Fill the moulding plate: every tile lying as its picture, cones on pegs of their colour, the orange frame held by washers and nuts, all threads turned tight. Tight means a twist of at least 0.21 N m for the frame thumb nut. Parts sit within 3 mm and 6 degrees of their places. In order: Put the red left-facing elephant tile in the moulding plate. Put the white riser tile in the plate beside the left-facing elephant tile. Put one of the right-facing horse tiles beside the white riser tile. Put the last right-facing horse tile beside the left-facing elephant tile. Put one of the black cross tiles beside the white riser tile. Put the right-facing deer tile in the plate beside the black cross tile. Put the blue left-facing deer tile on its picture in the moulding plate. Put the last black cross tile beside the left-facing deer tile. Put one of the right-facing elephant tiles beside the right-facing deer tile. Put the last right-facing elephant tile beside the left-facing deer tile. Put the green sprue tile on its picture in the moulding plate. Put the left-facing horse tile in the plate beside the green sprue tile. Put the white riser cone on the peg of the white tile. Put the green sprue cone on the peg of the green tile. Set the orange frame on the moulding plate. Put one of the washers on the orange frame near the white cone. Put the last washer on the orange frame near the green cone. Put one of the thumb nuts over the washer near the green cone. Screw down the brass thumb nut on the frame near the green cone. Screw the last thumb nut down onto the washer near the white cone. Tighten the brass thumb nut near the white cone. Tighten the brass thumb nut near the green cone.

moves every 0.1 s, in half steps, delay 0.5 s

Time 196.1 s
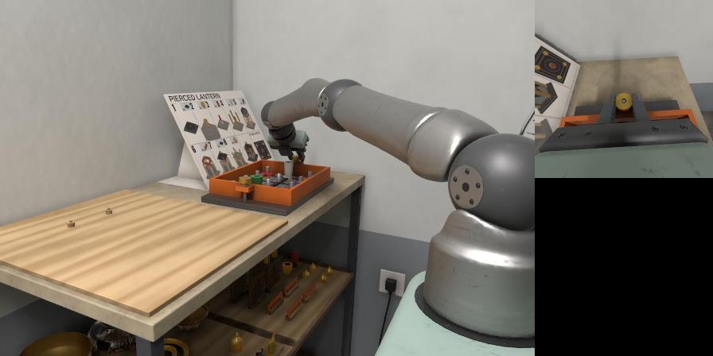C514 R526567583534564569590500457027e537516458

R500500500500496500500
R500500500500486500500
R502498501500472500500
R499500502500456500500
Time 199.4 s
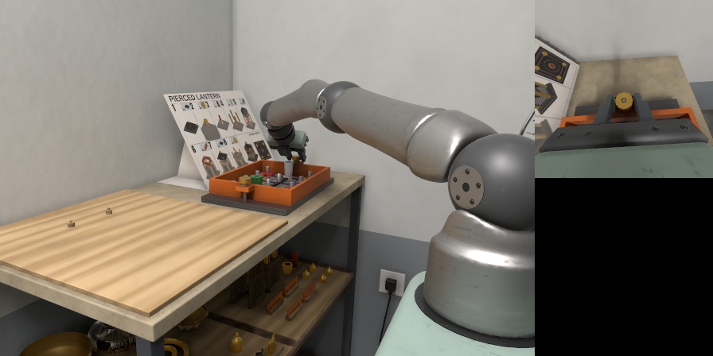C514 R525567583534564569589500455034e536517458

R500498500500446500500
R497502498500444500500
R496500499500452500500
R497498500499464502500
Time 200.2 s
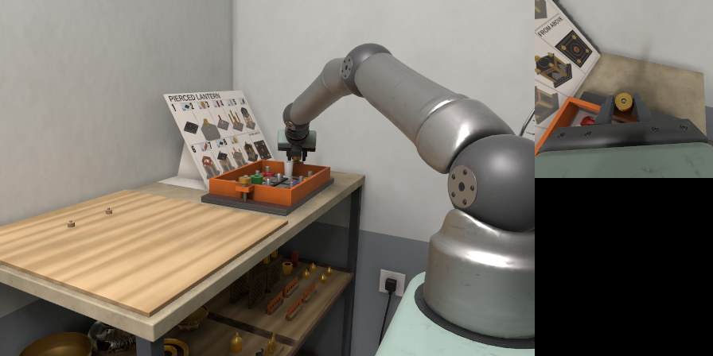C514 R525567583500564577600499501034e553498457

R500502500500506500500
R500502500500514500500
R501502498500528500500
R503502500500540500500
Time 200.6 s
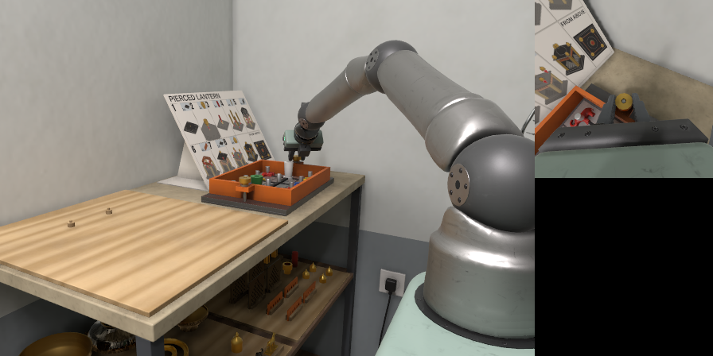C514 R525567583489564576599500514028e559498458

R503502500500548500500
R503502500499550502500
R501500498499544502500
R500500497500532500500
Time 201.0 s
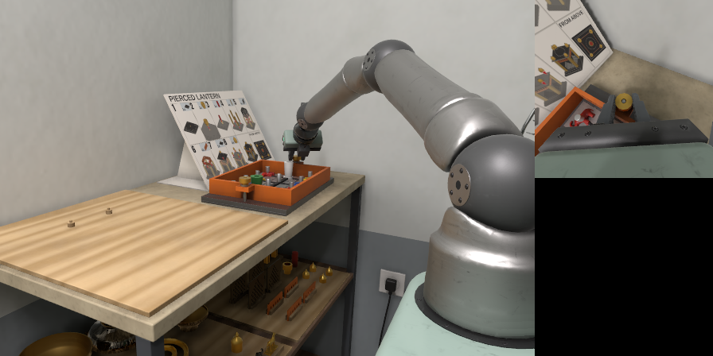C514 R525567583494564577600500508029e553498457

R498500499500520500500
hold
hold
hold
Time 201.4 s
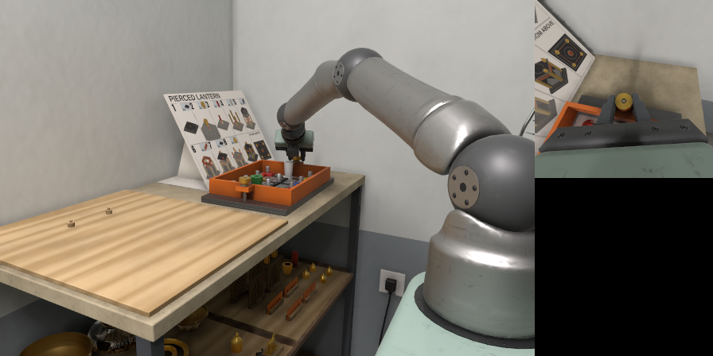C514 R525567583521564574596500473029e540507457

R499500502502500501513
hold
R500500500
hold
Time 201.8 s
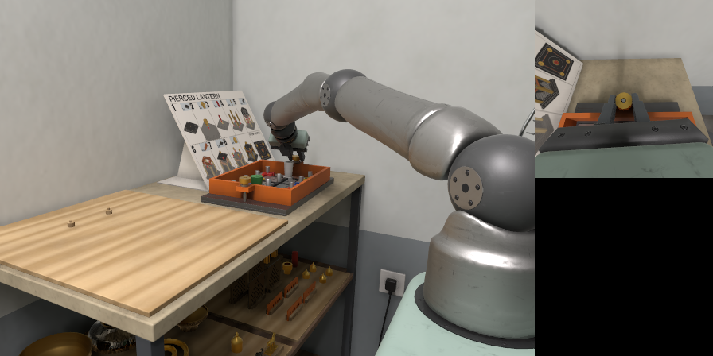C514 R526567582530564571592500461027e538512457

R500492500500500500504
R500482500
R493470485
R482464463500496500500
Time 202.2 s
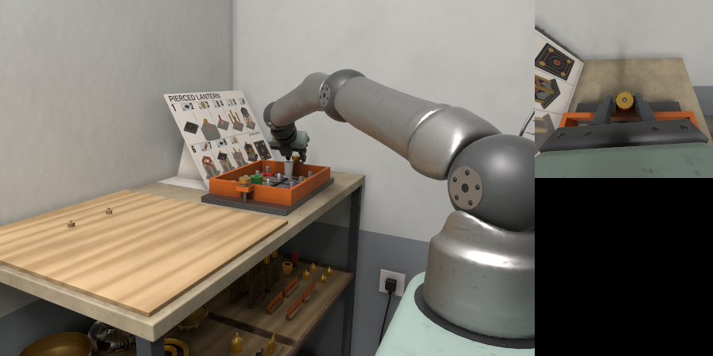C514 R525567583530564571592500461040e538511457

R466470434500492500500
R451486406498490499500
R444498389498490499500
R444502385500488500500e466412427
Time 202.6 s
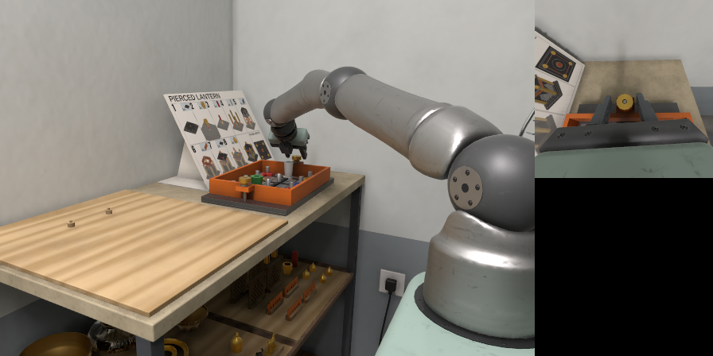C514 R525564581530564571592500461044e538507456

R444502385499488502500e469424426
R442502385497488500500
R441504387498488499500
R442504385498490499500
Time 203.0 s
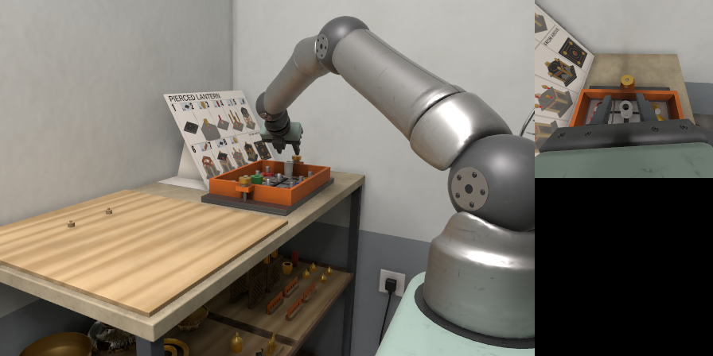C514 R515559562524564573595500468044e531484443

R442502385500490500500
R444500389500488500500
R452508405498490499500
R467518432498494499500
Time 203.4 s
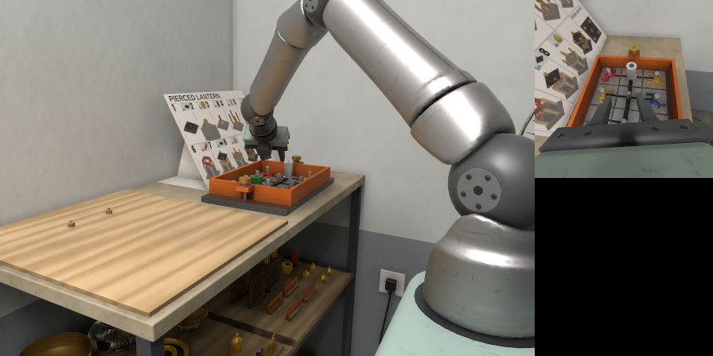C514 R502560537517564575598500478044e524469426

R478528462500496500490
R490532486
R497528498e492512511
R500516500e497508510
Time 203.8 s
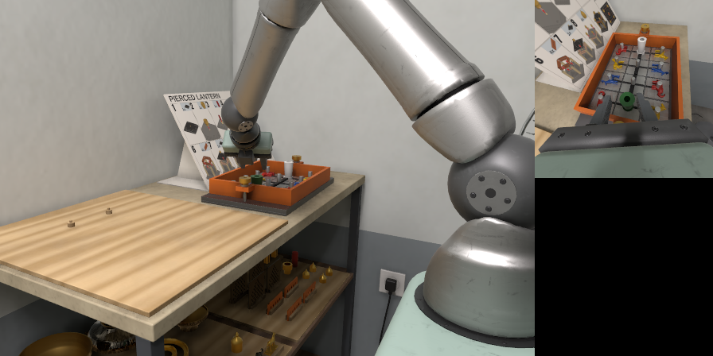C514 R490560513510564576599500486044e519461411

R502508501
hold
hold
hold
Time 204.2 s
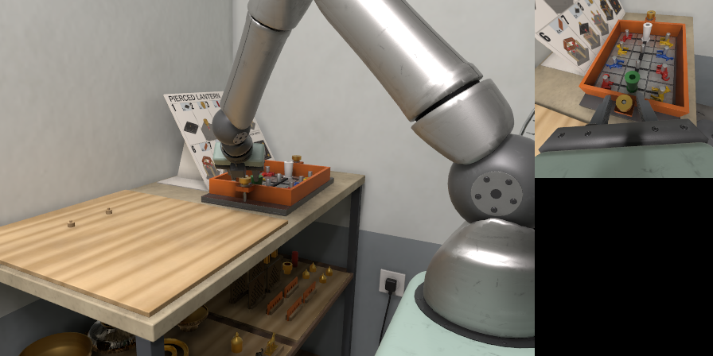C514 R487566507509564576599500488039e515463409

hold
hold
R491498489
R486498478
R502500480
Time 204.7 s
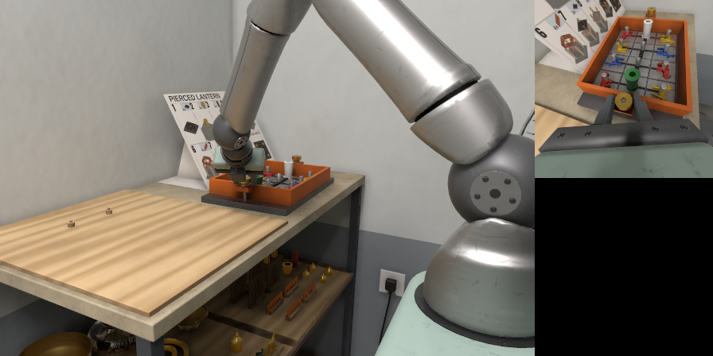C514 R488567508509564576599500488034e515464410

R520500489
R524498529
R515498562
R502500548
R487500511
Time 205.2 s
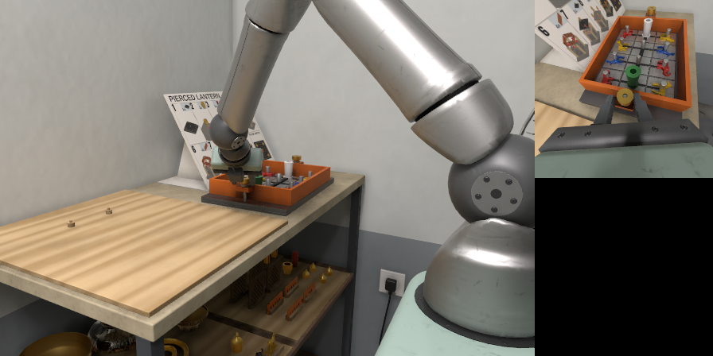C514 R487567504509564576599500488034e515463408

R486500482
R498500472
R503500478
hold
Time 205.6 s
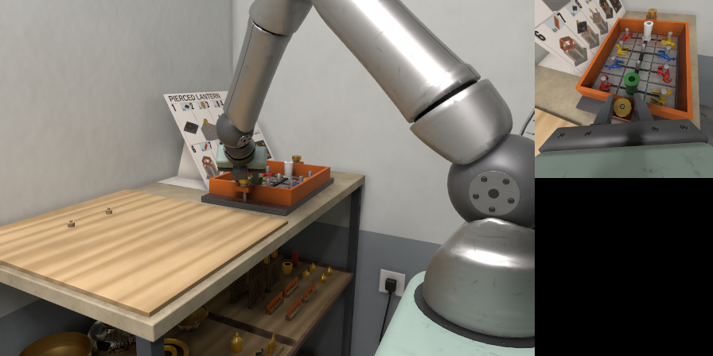C514 R489567512509564576599500488034e516465412

R502500501498500499500
hold
hold
R500502500500502500500
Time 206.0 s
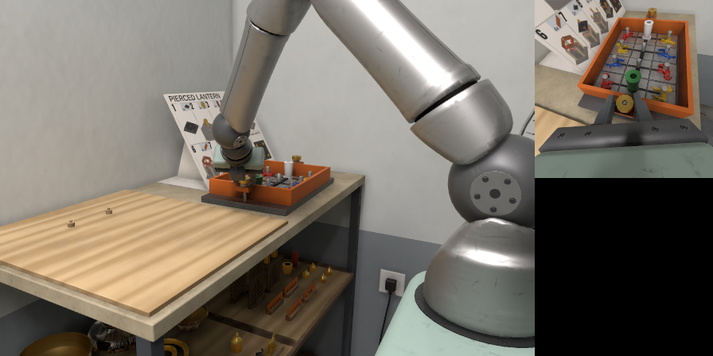C514 R488567507509564576599500488034e515464410

R500502500500504500466
hold
hold
hold
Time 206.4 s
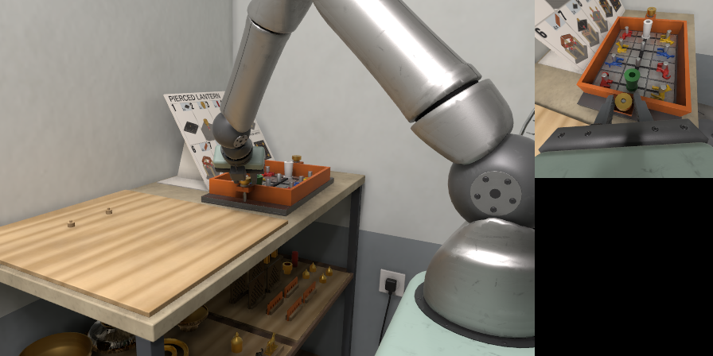C514 R488567507509564576599500488034e515464410

R500500500500502500500
R500498500500512500500
R502498501500524500500
R502498501502538501500
R503498500502548501500
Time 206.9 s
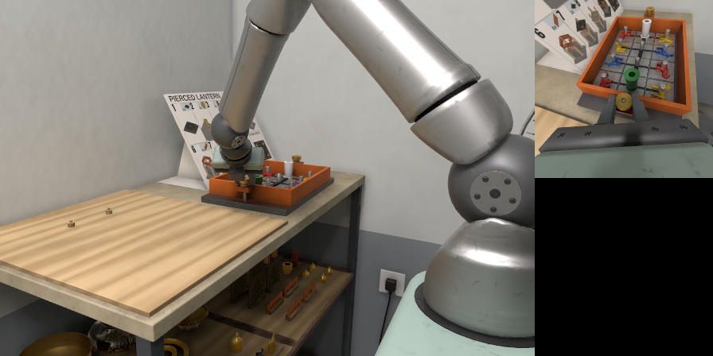C514 R488567507510564576599500486027e515464410

R503498500502552501500
R503498500502554501500
R503500500500554500500
R501500498501554498500
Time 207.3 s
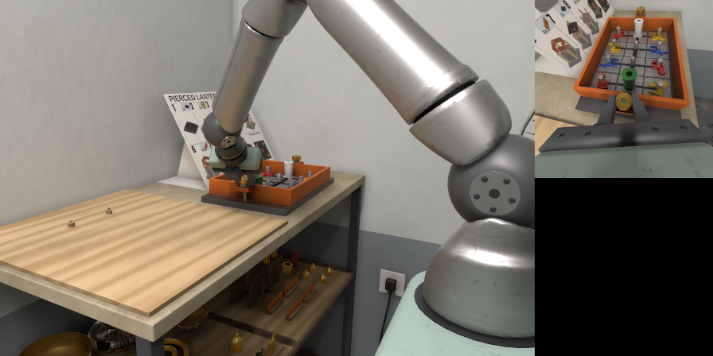C514 R488567507523564573595500469027e513467412

R501500498503554500500
R501500498502554501500
R501500498502554501500
R501500498502556501500
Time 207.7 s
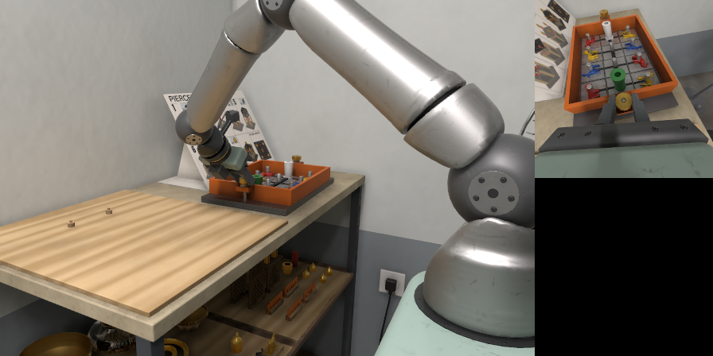C514 R489567507550565558576500435027e508476418

R501500498502556501500
R501500498500554500500
R501500498500544500500
R503500500502532501500
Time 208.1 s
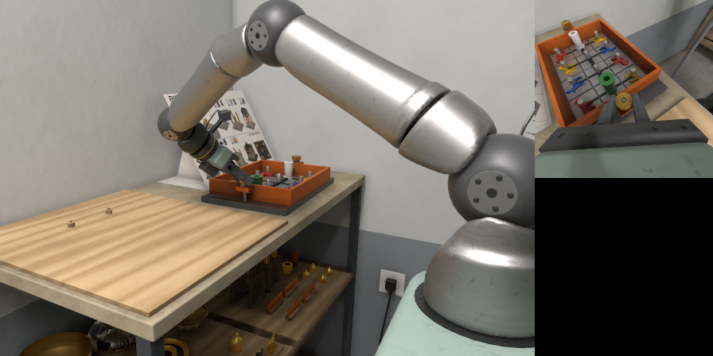C514 R489567507569564534544500410028e503491425

R503500500502516501500
hold
hold
R500500500501500498510
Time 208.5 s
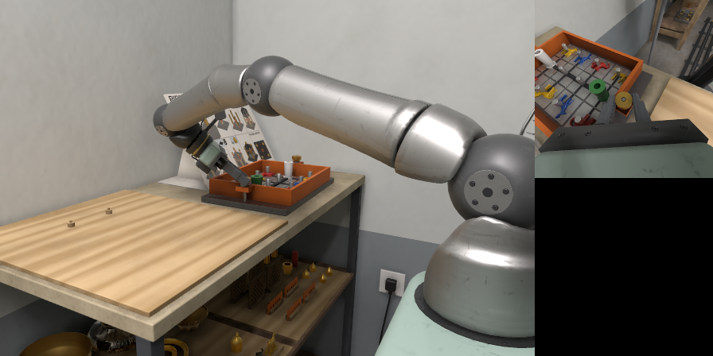C514 R489567506577564505508499400029e502512435

R500500500501500498506
hold
hold
R500500500500498500500
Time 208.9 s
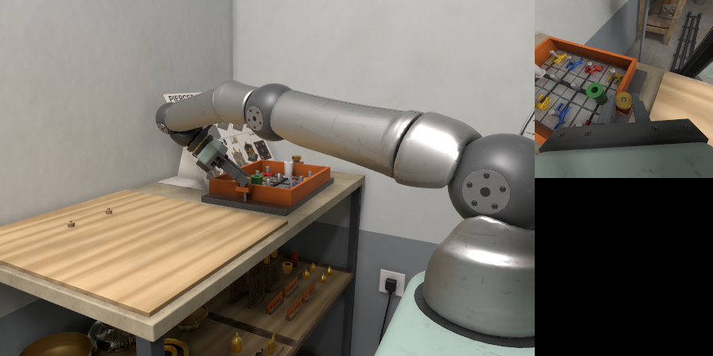C514 R489567506576565500501500400028e503518438

R502500501500488500500
R500500503500474500500
R499498502500458500500
R499500502500446500500
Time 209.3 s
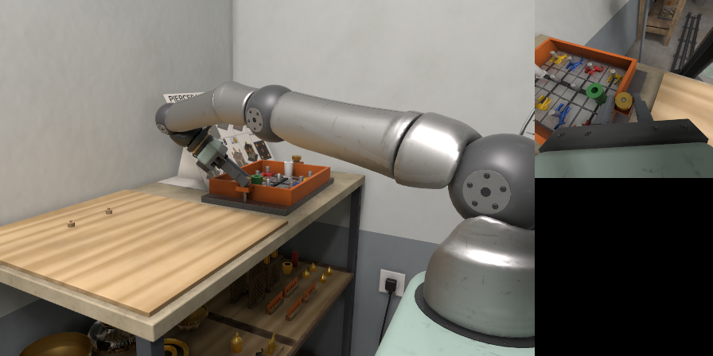C514 R489567506577564501501500400034e503519438

R499498502502440501500
R498500503500438500500
R498500503500438500500
R498500503500438500500
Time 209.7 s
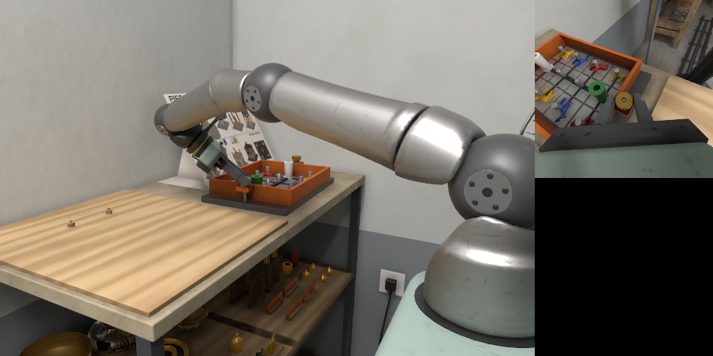C514 R489567506575564515520500402034e502504432

R499500502500436500500e534428465
R499502502500438500500
R499502502499450502500
R496502499499464502466
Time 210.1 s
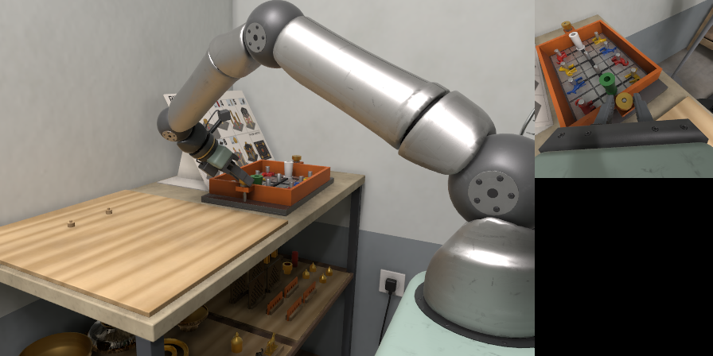C514 R489567507560564548562500422034e504483420

R498500499500482500500
hold
R500500500500500500500
hold
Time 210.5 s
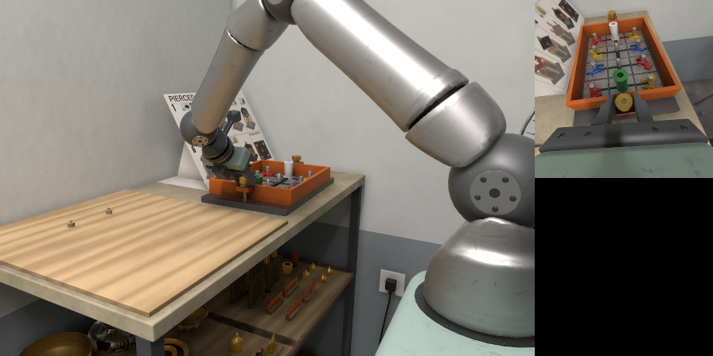C514 R488567507533564569590500457034e511470413

R500500500500510500500
R502500501500522500500
R502500501500536500500
R503500500500548500500
R501500498502552501500
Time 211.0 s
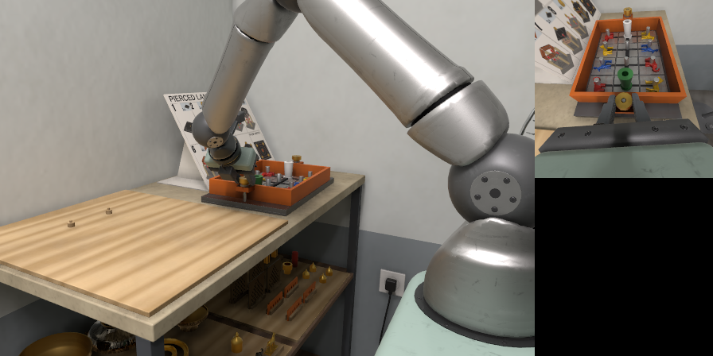C514 R488567507527564572594500465028e512468412

R501500498502552501500
R500500497499552502500
R501500498499552502500
R501500498502550501500
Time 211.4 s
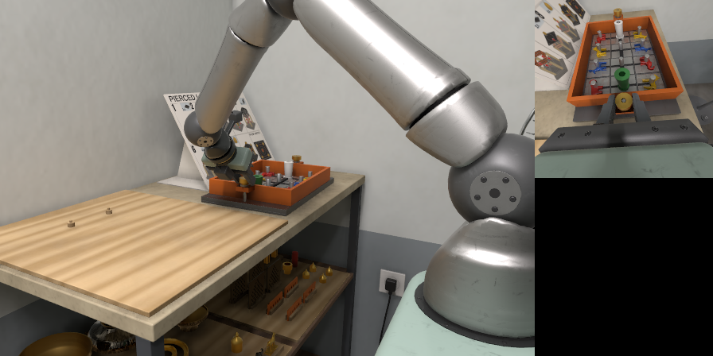C514 R488567507541564565585499447029e508474416

R501500498502550501500
R500500497500544500500
R500502497500532500500
R501502498502518501500
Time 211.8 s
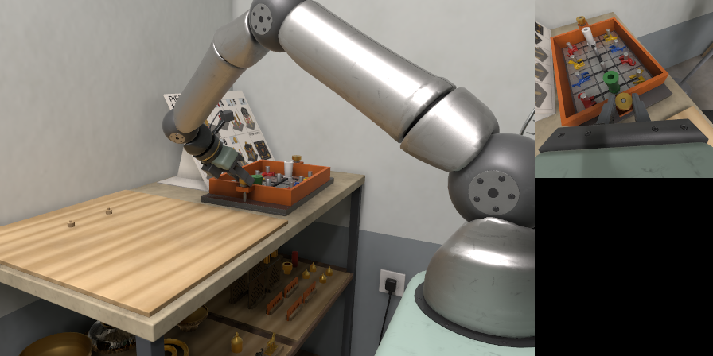C514 R489567507563564544557500418027e503486423

hold
hold
R500502500500502500511
hold
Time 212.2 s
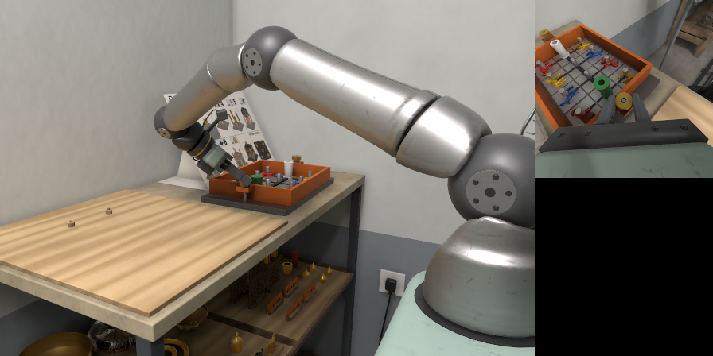C514 R489567506574564521528500404029e502500430

hold
R501498498
R500496500
R500490500
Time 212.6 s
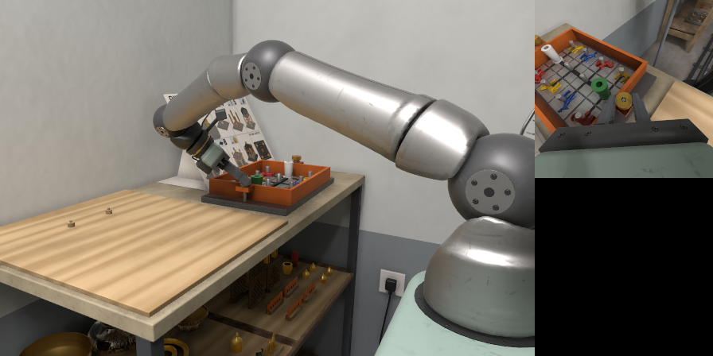C514 R489567506574564518524500403029e502501431

R500476500500500500520
R500452500
R503436495499500502500
R510432485498500506500
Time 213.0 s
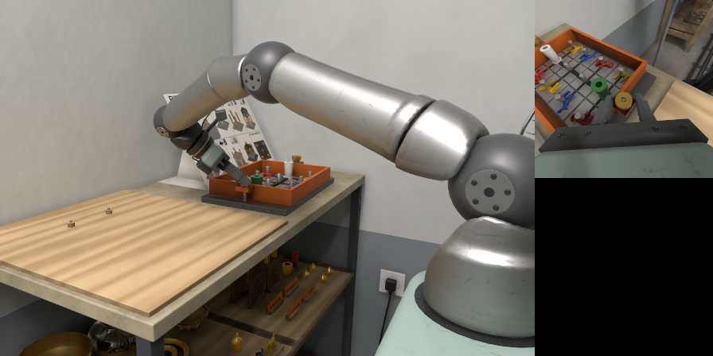C514 R489567506575564518523500403040e502501431

R524436470497500515500
R540446447493500527500
R555454429492502536500
R562458419491502540500
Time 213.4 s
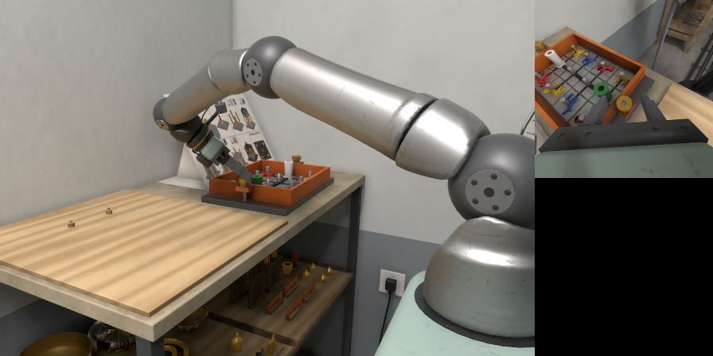C514 R489559506574564518523500403060e503496429

R559462420489500539500
R556464424491500537500
R543472440491500530500
R527482462494500518500
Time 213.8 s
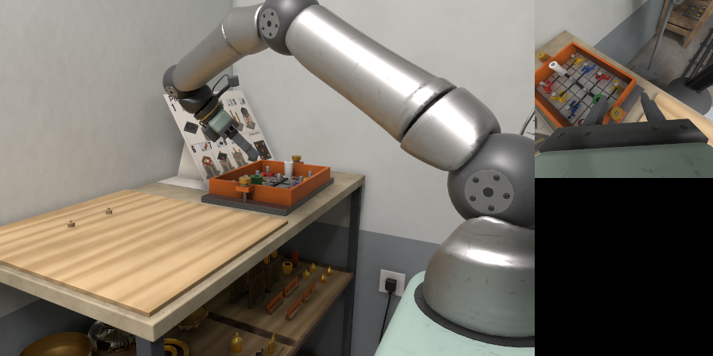C514 R496546497564576515523500403060e516470420

R512492484497502508500
hold
hold
R500500500500500500500
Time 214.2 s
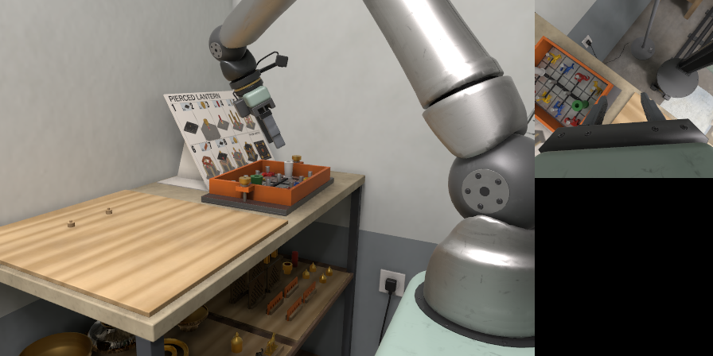C514 R509538480539592510523501403060e537449406

hold
hold
hold
hold
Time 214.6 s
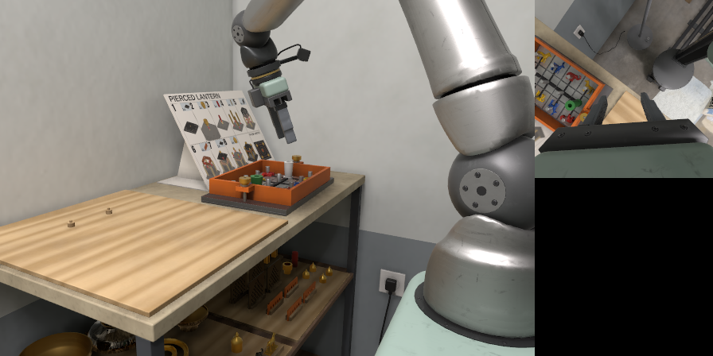C514 R511536477534594508523500403060e540447404

hold
hold
hold
hold
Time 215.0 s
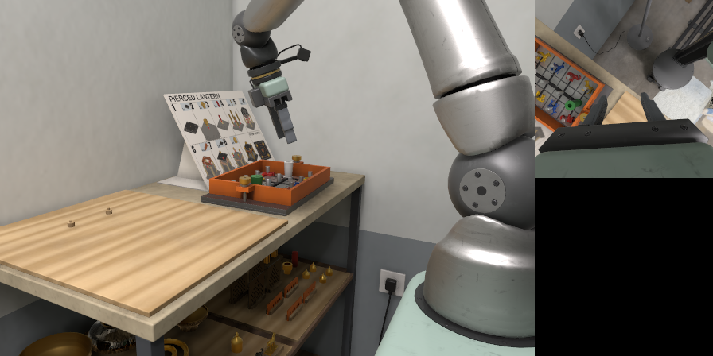C514 R511536477534594508523500403060e540447403

hold
hold
hold
hold
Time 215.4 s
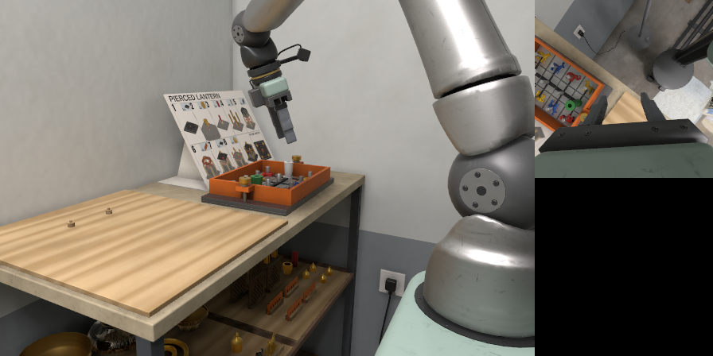C514 R511536477534594508523500403060e540447403

hold
hold
hold
hold
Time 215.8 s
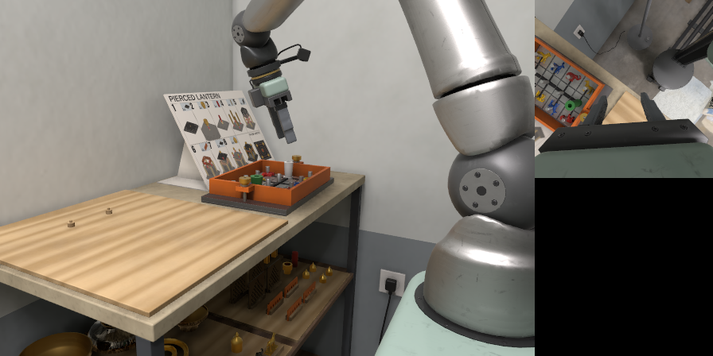C514 R511536477534594508523500403060e540447403

done
